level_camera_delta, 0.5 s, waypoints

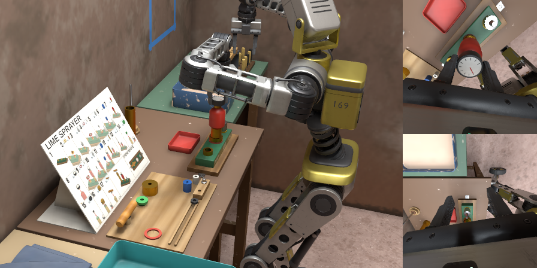R 191 729 2062, 0 100 0, 100 0 -7, 64. L 87 812 1780, 0 100 0, 97 0 25, 46. Base. Camera 1021, 2 47 88, 100 -4 0

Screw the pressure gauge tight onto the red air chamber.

R500500500 L500502499500501500515 B500500500
